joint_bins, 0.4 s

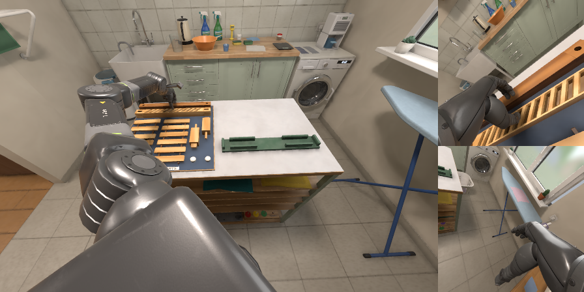R joints 3 81 46 119 89 -103 23, 315 -438 1194, 0 0 -100, 100 0 0, 96, tips 15 -12 123, 21 106 124, 4 106 125, -13 107 122, -28 104 102. L joints 46 86 -61 52 80 -38 24, 357 822 920, 1 7 -100, -64 -77 -6, 39, tips 15 -20 125, 24 -74 126, 7 -74 125, -10 -40 66, -21 -39 59. Torso joints 323. Base. Head 48 48. Camera 52 60 1412, 43 50 -75, 74 -67 -1

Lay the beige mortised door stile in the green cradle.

128 128 128 128 128 128 128 255 128 128 128 128 128 128 128 128 128 128 128 128 128 128 128 121 140 124 143 144 127 131 102 128 128 128 128 128 128 128 128 128 128 128 128 128 128 128 128 128 128 128 128 128
